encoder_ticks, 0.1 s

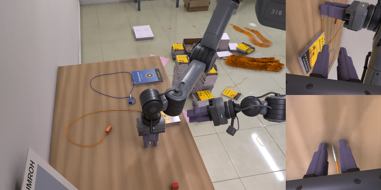R joints 31 5 -6 65 51 -99 89, 580 -314 20, 0 0 -100, 68 -73 0, 25. L joints 39 15 -79 91 -6 -17 -47, 457 -211 109, 39 -85 -34, 14 -31 94, 20. Torso joints 449. Base. Camera 1149 14 830, -64 -40 -66, -53 85 -1
2406,2100,1977,2782,2630,924,3062,25,2487,2218,1151,3081,1982,1857,1512,20,449,0,0,2048

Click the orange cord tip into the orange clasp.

2408,2087,1994,2764,2625,950,3060,18,2487,2218,1151,3081,1982,1858,1512,20,449,0,0,2048
